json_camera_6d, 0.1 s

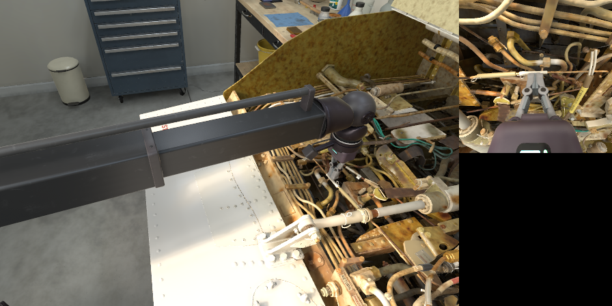R 263 53 745, -1 74 67, -38 -62 69, 0. Camera 1502, 1 -75 -66
{"arm": {"position": [0.263, 0.053, 0.745], "rotation": [-0.926, 0.245, -0.287, -0.377, -0.622, 0.686], "gripper": 0.000}}

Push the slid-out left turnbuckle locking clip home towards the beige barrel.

{"arm": {"position": [0.265, 0.056, 0.742], "rotation": [-0.926, 0.245, -0.287, -0.377, -0.621, 0.687], "gripper": 0.000}}
